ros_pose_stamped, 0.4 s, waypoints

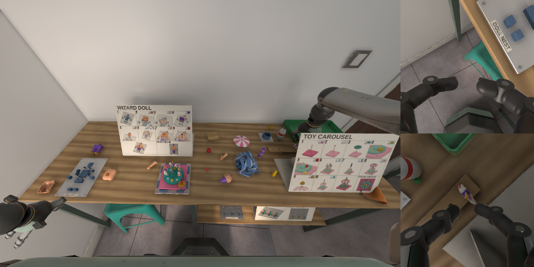R 628 -569 107, 13 -21 -97, -66 -75 7, 17, tips 0 -18 145, 23 103 129, 0 17 147, -23 100 131. L 274 598 72, 26 36 -89, 82 -58 1, 20, tips 0 20 129, 23 -103 129, 0 -18 130, -23 -103 129. Base. Head 0 46. Camera 133 0 677, 69 0 -72, 0 -100 0
right_pose: {position: {x: 0.6281, y: -0.5693, z: 0.1070}, orientation: {x: 0.931, y: -0.344, z: 0.097, w: 0.075}}
right_gripper: {position: 0.0175}
right_thumb: {thumb_x: 0.0000, thumb_y: -0.0184, thumb_z: 0.1448}
right_index: {index_x: 0.0230, index_y: 0.1027, index_z: 0.1290}
right_middle: {middle_x: 0.0000, middle_y: 0.0167, middle_z: 0.1469}
right_ring: {ring_x: -0.0230, ring_y: 0.1002, ring_z: 0.1313}
left_pose: {position: {x: 0.2744, y: 0.5976, z: 0.0725}, orientation: {x: -0.864, y: -0.447, z: -0.206, w: 0.104}}
left_gripper: {position: 0.0202}
left_thumb: {thumb_x: 0.0000, thumb_y: 0.0199, thumb_z: 0.1287}
left_index: {index_x: 0.0230, index_y: -0.1025, index_z: 0.1291}
left_middle: {middle_x: 0.0000, middle_y: -0.0180, middle_z: 0.1305}
left_ring: {ring_x: -0.0230, ring_y: -0.1027, ring_z: 0.1287}
base: {forward: 0.0000, left: 0.0000, turn_left: 0.000}
head: {pan: 0.000, tilt: 0.802}

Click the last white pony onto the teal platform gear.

right_pose: {position: {x: 0.6356, y: -0.5788, z: 0.0865}, orientation: {x: 0.931, y: -0.344, z: 0.097, w: 0.079}}
right_gripper: {position: 0.0177}
right_thumb: {thumb_x: 0.0000, thumb_y: -0.0186, thumb_z: 0.1447}
right_index: {index_x: 0.0230, index_y: 0.1026, index_z: 0.1291}
right_middle: {middle_x: 0.0000, middle_y: 0.0173, middle_z: 0.1468}
right_ring: {ring_x: -0.0230, ring_y: 0.1034, ring_z: 0.1282}
left_pose: {position: {x: 0.2750, y: 0.5977, z: 0.0722}, orientation: {x: -0.864, y: -0.447, z: -0.206, w: 0.103}}
left_gripper: {position: 0.0206}
left_thumb: {thumb_x: 0.0000, thumb_y: 0.0206, thumb_z: 0.1288}
left_index: {index_x: 0.0230, index_y: -0.1021, index_z: 0.1297}
left_middle: {middle_x: 0.0000, middle_y: -0.0183, middle_z: 0.1304}
left_ring: {ring_x: -0.0230, ring_y: -0.1028, ring_z: 0.1286}
